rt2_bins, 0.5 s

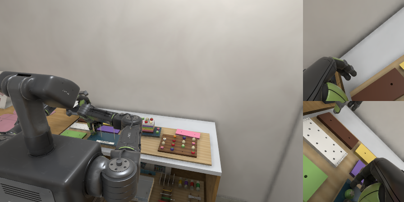R 532 173 894, 0 0 -100, 99 16 0, 13, tips 15 27 125, 15 67 126, 7 44 74, -10 40 66, -22 39 59. L 686 324 944, 0 0 -100, -100 1 0, 69, tips 15 -5 124, 24 -88 125, 6 -89 125, -10 -40 66, -21 -39 60. Base. Camera -303 -392 1536, 88 22 -42, 24 -97 1

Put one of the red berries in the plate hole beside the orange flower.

0 129 106 187 128 127 132 220 128 128 128 128 128 128 128 128 128 128 128 128 128 128 128 128 128 128 128 128 128 71 128 128 128 128 128 128 128 128 128 128 128 128 128 128 128 128 128 128
